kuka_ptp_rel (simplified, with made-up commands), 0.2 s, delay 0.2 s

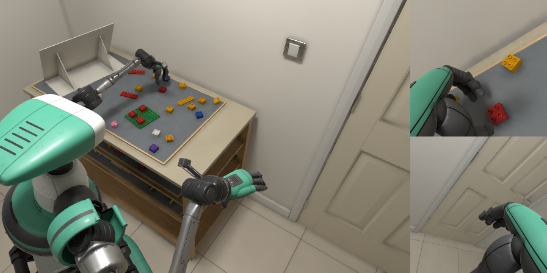R joints 135 92 -83 122 -96 79 -149, 470 -356 330, 27 0 -96, 96 1 27, 96, tips 15 -12 123, 21 106 124, 4 106 125, -13 107 122, -28 104 102. L joints 81 46 -40 46 43 -68 19, 694 532 86, -1 0 -100, -88 -47 1, 42, tips 15 -18 124, 24 -76 126, 6 -75 125, -10 -40 66, -22 -39 59. Torso joints 174. Base. Camera 100 -685 1071, 41 55 -73, 82 -57 2

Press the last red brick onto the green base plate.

L: PTP_REL {A1 0.00, A2 0.01, A3 -0.02, A4 0.06, A5 -0.02, A6 -0.03, A7 0.05}
L: GRIP(42.2)
